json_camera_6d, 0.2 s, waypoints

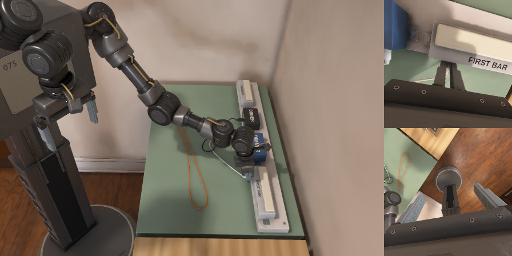R -281 7 794, -2 72 69, -63 53 -57, 110. L 224 188 1331, 20 71 68, -1 69 -72, 11. Base. Camera 1107, 2 -72 -69
{"right": {"position": [-0.281, 0.007, 0.794], "rotation": [0.778, 0.443, -0.446, -0.628, 0.530, -0.570], "gripper": 0.110}, "left": {"position": [0.224, 0.188, 1.331], "rotation": [0.979, -0.140, -0.147, -0.009, 0.693, -0.721], "gripper": 0.011}, "base": [0.000, 0.000, 0.000]}

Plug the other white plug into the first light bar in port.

{"right": {"position": [-0.276, 0.008, 0.794], "rotation": [0.778, 0.445, -0.444, -0.628, 0.528, -0.572], "gripper": 0.110}, "left": {"position": [0.237, 0.188, 1.331], "rotation": [0.972, -0.163, -0.171, -0.013, 0.688, -0.725], "gripper": 0.000}, "base": [0.000, 0.000, 0.000]}
